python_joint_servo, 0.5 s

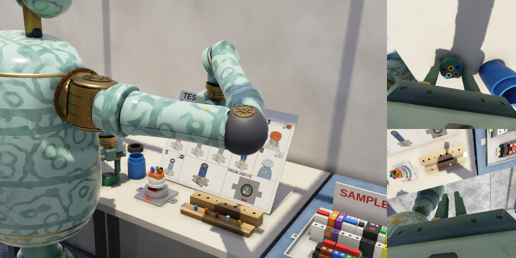R joints 85 68 -68 127 -131 129 0, 359 -299 274, 0 0 -100, 21 -98 0, 15. L joints 80 35 -116 121 84 -81 12, 314 136 21, 0 1 -100, 96 -27 0, 49. Torso joints 398. Base. Camera -456 -1060 748, 64 67 -37, 73 -69 2
right.servo_j([1.485, 1.195, -1.184, 2.215, -2.287, 2.254, -0.004])
right.gripper.move(0.015)
left.servo_j([1.394, 0.610, -2.018, 2.105, 1.462, -1.421, 0.209])
left.gripper.move(0.049)
torso.move(0.398)
base.move(0.000, 0.000, 0.000)

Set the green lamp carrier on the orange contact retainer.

left.servo_j([1.514, 0.571, -1.977, 2.159, 1.621, -1.484, 0.100])
left.gripper.move(0.039)
base.move(0.000, 0.000, -0.001)
